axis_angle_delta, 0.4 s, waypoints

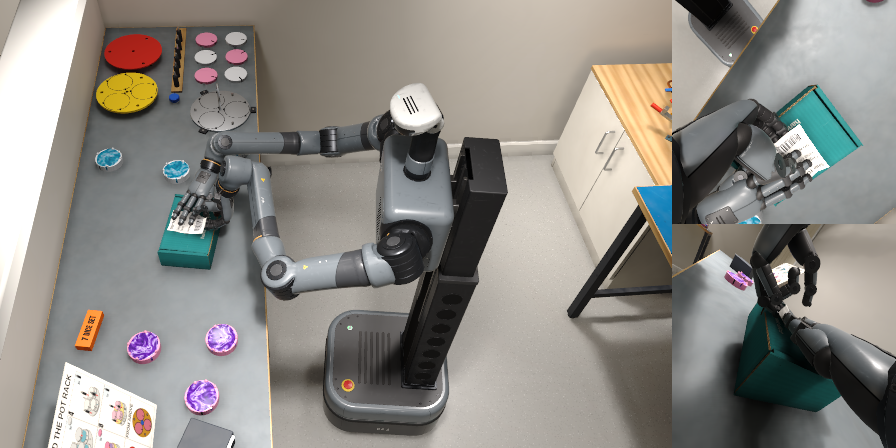R 650 -136 876, 12 36 -92, 31 87 38, 28, tips 59 103 74, 33 143 96, 6 153 102, -22 145 97. L 628 -55 958, 85 0 -53, 53 -9 84, 27, tips 16 -25 122, 26 -70 126, 6 -67 125, -13 -40 67. Base. Camera 264 1069 2408, -2 -62 -79, -100 -4 5

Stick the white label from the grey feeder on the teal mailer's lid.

right position: -0.2 -0.2 -2.0; rotation: -0.96 0.28 -0.02 3.4; gripper: 1.5; thumb: 0.1 -0.1 0.1; index: -0.2 -1.8 1.6; middle: 0.0 -0.1 0.1; ring: 0.0 -0.2 0.1
left position: -0.2 -0.2 1.2; rotation: 0.11 0.99 -0.13 0.9; gripper: 1.4; thumb: 0.0 0.0 0.0; index: 0.0 0.5 -0.1; middle: 0.0 0.1 0.0; ring: 0.0 -0.1 0.0
base: 0.0 0.0 -0.1
